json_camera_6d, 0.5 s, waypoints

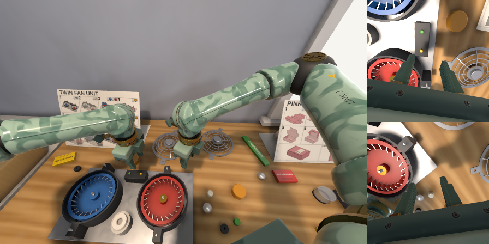R 15 137 481, -1 73 68, 50 -58 64, 46. L -179 144 499, 0 74 67, 21 -66 72, 48. Base. Camera 1384, 0 -74 -67
{"right": {"position": [0.015, 0.137, 0.481], "rotation": [-0.865, -0.349, 0.361, 0.502, -0.582, 0.640], "gripper": 0.046}, "left": {"position": [-0.179, 0.144, 0.499], "rotation": [-0.978, -0.142, 0.155, 0.210, -0.659, 0.722], "gripper": 0.048}, "base": [0.000, 0.000, 0.000]}

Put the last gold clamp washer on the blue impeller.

{"right": {"position": [0.059, 0.116, 0.528], "rotation": [-0.727, -0.466, 0.504, 0.687, -0.490, 0.537], "gripper": 0.046}, "left": {"position": [-0.179, 0.144, 0.499], "rotation": [-0.978, -0.141, 0.155, 0.210, -0.659, 0.722], "gripper": 0.048}, "base": [0.000, 0.000, 0.000]}
